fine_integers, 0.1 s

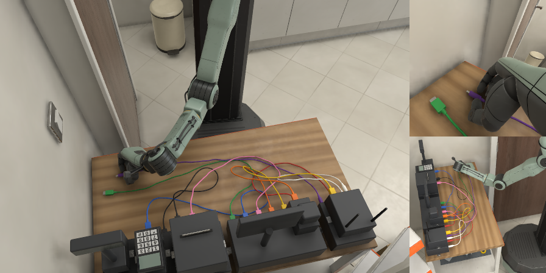R 564 -433 3, 17 -43 -89, -93 -37 0, 7, tips 22 37 129, 24 75 131, 8 52 89, -14 49 80. Base. Camera 1149 -177 1108, -55 4 -84, 9 100 -2
56449,-43333,330,23297,-15808,5690,739,2242,3724,12872,2391,7514,13073,827,5233,8911,-1362,4865,7969,0,0,0

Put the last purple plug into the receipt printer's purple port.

56394,-43302,-543,23334,-15917,5629,756,2212,3665,12868,2392,7513,13067,827,5237,8926,-1396,4887,7941,-3,0,1
